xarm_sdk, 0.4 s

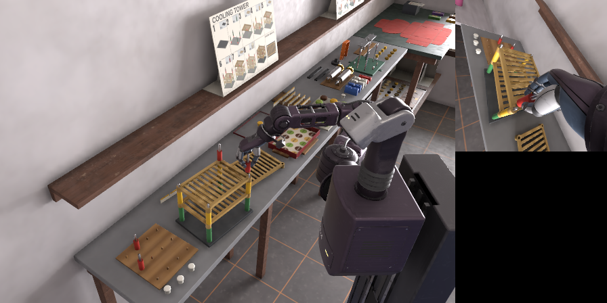R 273 -421 239, 1 0 -100, 100 -1 1, 12, tips 13 27 104, 20 52 105, 5 51 105, -9 36 47, -18 35 43. Base. Camera 374 610 1090, -2 -79 -61, -100 2 1
arm.set_servo_cartesian([273.3, -420.6, 239.2, 179.7, -0.1, 89.5])
arm.set_gripper_position(123)
arm.move_thumb(13.1, 27.2, 104.3)
arm.move_index(20.2, 51.5, 104.9)
arm.move_middle(5.1, 51.3, 105.5)
arm.move_ring(-8.5, 35.6, 47.0)
arm.move_little(-18.3, 34.9, 42.9)
base.move(0.0, 0.0, 0.0)

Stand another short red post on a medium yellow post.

arm.set_servo_cartesian([267.7, -424.8, 231.4, 179.9, -0.2, 92.3])
arm.set_gripper_position(0)
arm.move_thumb(13.8, 34.4, 102.3)
arm.move_index(19.3, 48.3, 103.8)
arm.move_middle(5.2, 45.7, 103.2)
arm.move_ring(-9.1, 36.2, 46.3)
arm.move_little(-18.0, 34.5, 43.2)
